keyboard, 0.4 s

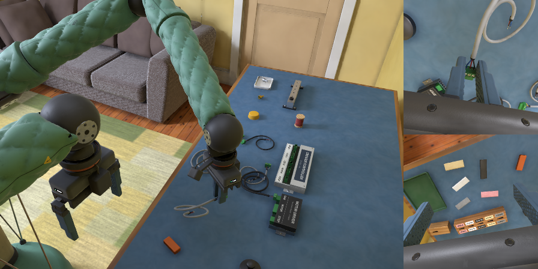R -200 506 417, 0 100 0, 48 0 87, 110. L 54 660 596, 0 100 0, -45 0 89, 15. Camera 809, 1 61 79, 100 -1 0

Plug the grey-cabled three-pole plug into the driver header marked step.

L> d54 r25 w16 e22 l1 x15
